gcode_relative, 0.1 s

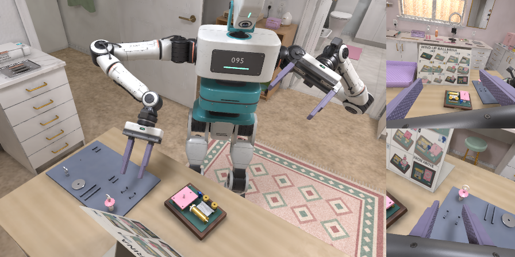R 534 -341 906, 73 -16 -66, -18 -98 3, 52. L 450 132 1192, 72 -63 -30, -56 -78 29, 128. Base. Camera 1086 -131 1562, -78 -2 -62, -7 100 6

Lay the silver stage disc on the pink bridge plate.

T1 G91 G1 X-0.8 Y-16.0 Z-0.9 A0.0 B-0.2 C-4.1 S55.6
